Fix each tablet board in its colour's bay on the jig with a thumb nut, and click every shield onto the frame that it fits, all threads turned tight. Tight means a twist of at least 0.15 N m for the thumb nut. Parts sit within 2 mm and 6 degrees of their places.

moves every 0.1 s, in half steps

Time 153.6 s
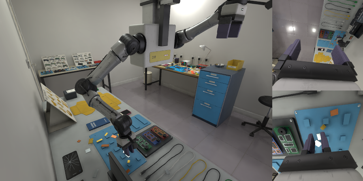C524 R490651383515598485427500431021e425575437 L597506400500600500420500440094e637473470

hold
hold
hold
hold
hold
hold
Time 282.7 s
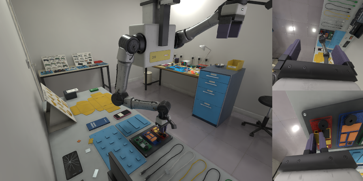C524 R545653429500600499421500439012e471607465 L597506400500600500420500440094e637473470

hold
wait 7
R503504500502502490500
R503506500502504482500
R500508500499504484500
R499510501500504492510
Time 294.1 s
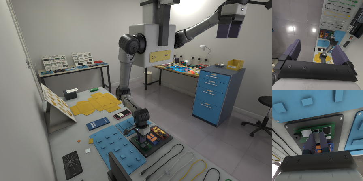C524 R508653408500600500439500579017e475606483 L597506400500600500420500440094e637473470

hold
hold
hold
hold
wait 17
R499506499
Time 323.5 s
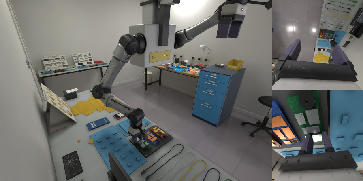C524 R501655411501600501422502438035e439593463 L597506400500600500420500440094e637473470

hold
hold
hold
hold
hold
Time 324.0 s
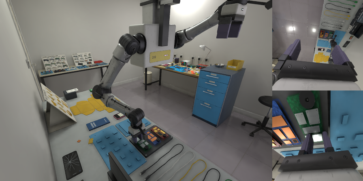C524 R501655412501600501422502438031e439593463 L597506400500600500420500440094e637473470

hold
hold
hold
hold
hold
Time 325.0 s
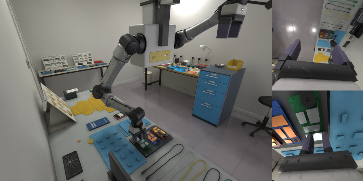C524 R501654412500600500421500439022e439593463 L597506400500600500420500440094e637473470

hold
hold
hold
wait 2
R500504500
R500508500
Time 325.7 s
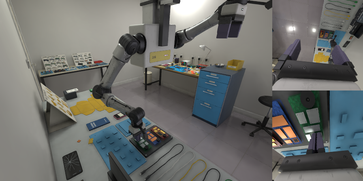C524 R502654412500600500421500439002e439593463 L597506400500600500420500440094e637473470

R500510500
R500510500
R499512501
R499514501
hold
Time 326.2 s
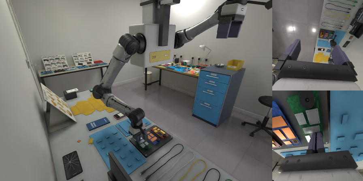C524 R501655412500600500421500438002e440593463 L597506400500600500420500440094e637473470

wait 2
R499488501501504499500
R491466503500508497540
R458456502500512497540
R416462503501514496540
R385480505503516494540
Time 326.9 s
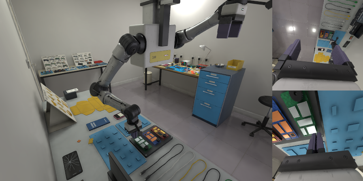C524 R493648412503600501417503445002e432588467 L598506400500600500420500440094e637473470

R375492506502518493540
R373500506503518494540e444436551
R371500505501516496537
R371500505501516496500
R371500505501516496500
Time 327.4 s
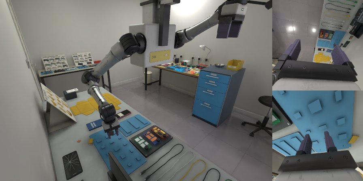C524 R460647414508600502409508458042e417571479 L598506400500600500420500440094e637472470

R371500505503516494500
R374500505503516494500e488472534
R381502503501516496500e506498538
R398506506503516497500e521520536
R431516506503516497500e521526519
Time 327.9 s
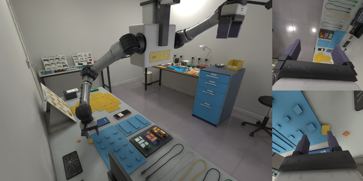C524 R428647415513599502405514472054e415566487 L597506400500600500420500440094e637473470

R462522503504514496500e517522503
R486518500e507512496
R497508500
hold
hold
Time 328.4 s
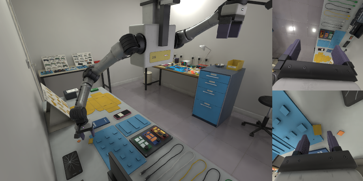C524 R423651415516599503404516478054e417569487 L597506400500600500420500440094e637473470

hold
hold
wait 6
R503516500500504500482
R504530499500508500500
R507536499500508500500
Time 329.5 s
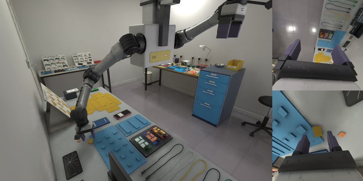C524 R424654415515599503403516481054e418571487 L597506400500600500420500440094e637473470

R506532500500506500500
R504526501
R501518501
R503510500
R501504499
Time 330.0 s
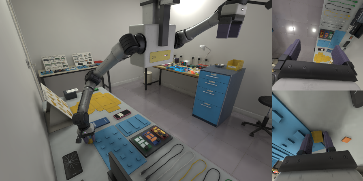C524 R425660415516599503403516483036e421574485 L597506400500600500420500440094e637473470

R500502500
hold
R500500500500500500481
hold
hold
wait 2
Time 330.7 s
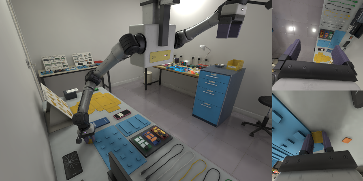C524 R425660415516599503403516483028e421574485 L597506400500600500420500440094e637473470

hold
hold
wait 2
R500476500499498501500
R504452501499496501500
R530438502497490503500
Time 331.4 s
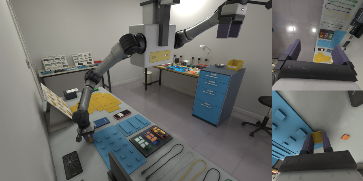C524 R425655415515599502403515482027e419572487 L597506400500600500420500440094e637473470

R565442504496488501500
R600464509496486501500
R621488511496486501500
R631500510496488501500
R631502510496488501500e540546501
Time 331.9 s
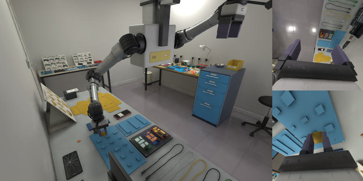C524 R450647417512599500405512470027e422573491 L597506400500600500420500440094e637473470

R630502511496488501500e545550498
R630500511497488503500e550550491
R630500511497488503500e553552485
R630500511496488501500
R630500511496488501500
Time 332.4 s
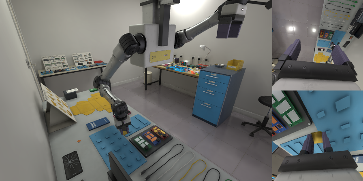C524 R484647420510599497409508460027e435587489 L597506400500600500420500440094e637473470

R629500510497488503500
R629500510497486503500
R630500511497486503500
R628500512497488503500
R627500511497488503500
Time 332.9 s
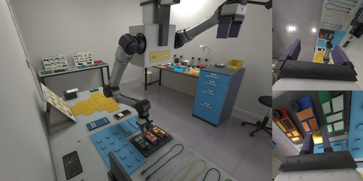C524 R518647423507600495414504449027e455600481 L597506400500600500420500440094e637473470

R614502509497488503500
R596506508497488503500
R564514506497488503500
R534522504497488503500
R510518502
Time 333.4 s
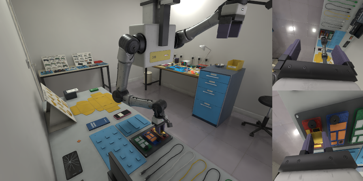C524 R540650425505600493420500440027e471606476 L598506400500600500420500440094e637473470

hold
R500500500
hold
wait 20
R500506500499498504500
R500512500497498506500
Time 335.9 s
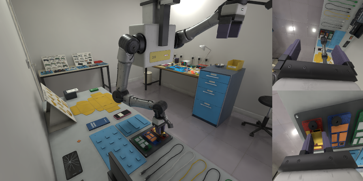C524 R540652425503600492421498439027e471606476 L597506400500600500420500440094e637473470

R500514500499498504500
R500514500
R500512500
R500510500500500500510
R500506500500500500506
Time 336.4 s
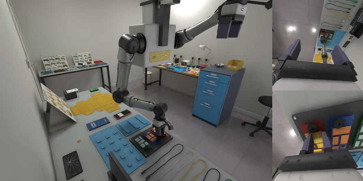C524 R540655425502600492421497439027e472606475 L597506400500600500420500440094e637473470

hold
hold
hold
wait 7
R501500501
R501496501
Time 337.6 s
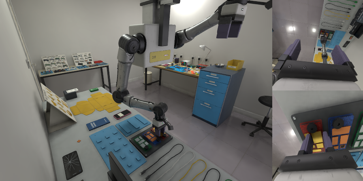C524 R539655424502600492421497439033e471606475 L597506400500600500420500440094e637473470

R501492501500500500474
R500492500
hold
hold
hold
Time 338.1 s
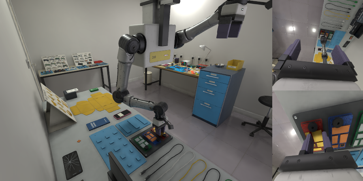C524 R540653424502600492421497438024e471606475 L597506400500600500420500440094e637473470

R500500500
hold
hold
hold
R500500500504500501500
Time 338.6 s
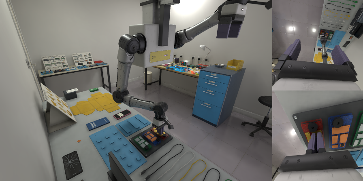C524 R540653425502600492421497438004e471606475 L597506400500600500420500440094e637473470

R500502500510500502500
R500502500511500503500
R500502500510500502500
R501506501507500502500
R500510500
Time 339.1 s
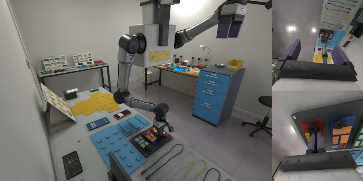C524 R540655425500600500421500438004e473607473 L597506400500600500420500440094e637473470

R499510501
R499508501
R499510501
R499514501
hold
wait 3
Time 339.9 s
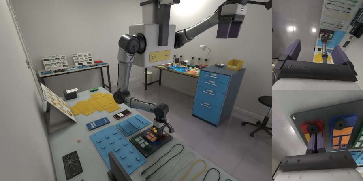C524 R540655425500600500421500438004e474607473 L597506400500600500420500440094e637473470

R497486500500508500500
R489464500500516500522
R453456498500522500500
R411466494499526501500
R379482492499526501500
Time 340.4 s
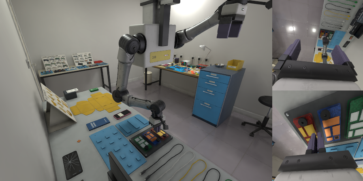C524 R530648424500600500413500451009e468605478 L598506400500600500420500440094e637473470

R370494492500522500500
R367500492500522500500
R366500490500522500500e426458541
R367500492500522500500
R367500492500522500500
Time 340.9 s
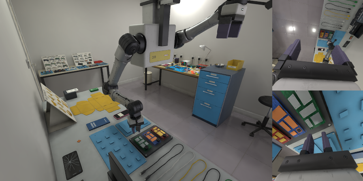C524 R496647422501600500405501469026e448595488 L597506400500600500420500440094e637473470

R367500492499522501500
R367500492500522503500
R367500492501522501500
R369500490500520500500
R366500490499520501500
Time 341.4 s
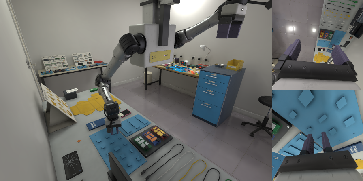C524 R461647420501600500401501489026e433583495 L597506400500600500420500440094e637473470

R367500492499522501500
R367500492500522500500
R367500492500522500500
R367500492499522501500e477480494
R370502492499522501500e480486488
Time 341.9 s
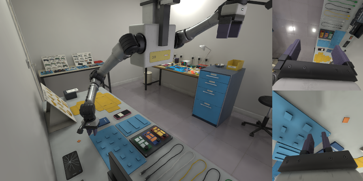C524 R426647417500600500400501509026e425575495 L597506400500600500420500440094e637473470

R380508493500524500500
R394516494501524501500
R435530496500522503500
R476538498499518501500
R500530500500512500500
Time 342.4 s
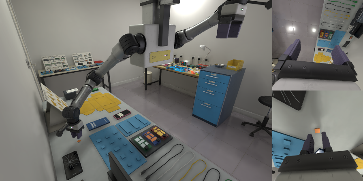C524 R404653416500600499404501528026e423576490 L597506400500600500420500440094e637473470

hold
hold
hold
hold
hold
